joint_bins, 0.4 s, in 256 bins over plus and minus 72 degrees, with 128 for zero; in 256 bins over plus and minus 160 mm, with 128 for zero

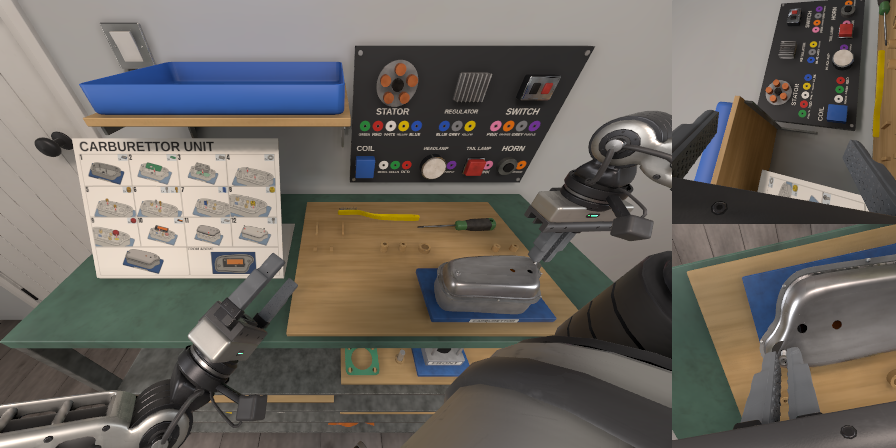R joints 91 129 -87 122 -89 93 -156, 161 -522 126, 0 0 -100, 52 85 0, 8. L joints 78 23 -127 114 -84 -57 -136, 344 -102 155, 30 -91 30, 31 -20 -93, 110. Torso joints 406. Base. Head -33 40. Camera 111 -46 449, 64 -42 -64, -54 -84 0

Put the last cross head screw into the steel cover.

128 128 125 128 127 125 128 13 128 128 128 128 128 128 128 255 128 128 128 128 128 128
